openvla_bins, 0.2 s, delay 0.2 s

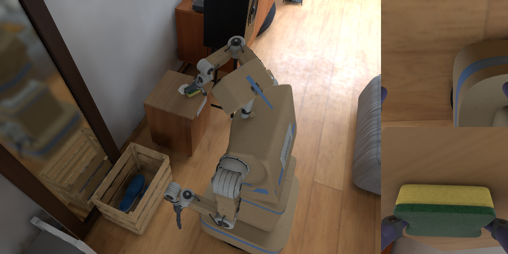R 11 -242 1688, -30 15 94, -82 46 -34, 74, tips 0 -46 146, 0 45 147. L -25 463 1404, 25 68 68, 41 -72 57, 126, tips 0 75 146, 0 -74 147. Camera 1658, -3 -63 -77

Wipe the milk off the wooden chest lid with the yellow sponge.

112 117 138 128 128 128 119 128 128 128 128 128 128 128 128 128 128 129 128 255 128 128 128 128 128 128
